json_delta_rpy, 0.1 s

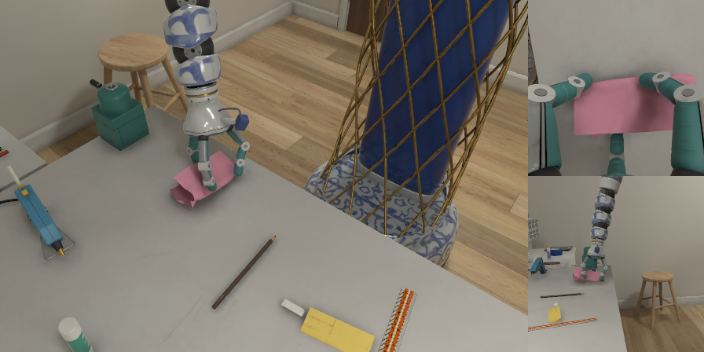R 705 -92 23, 18 32 -93, 88 -48 0, 61, tips 0 -40 147, 35 20 147, -29 19 145. Camera 1129 371 618, -56 -46 -69, -64 77 1

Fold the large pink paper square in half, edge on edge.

{"arm": {"position": {"x": 0.9, "y": 1.3, "z": 0.1}, "rotation": {"roll": -1.4, "pitch": -0.3, "yaw": -0.2}, "grip": 0.50, "middle": {"middle_x": -1.6, "middle_y": 0.9, "middle_z": 0.2}}}
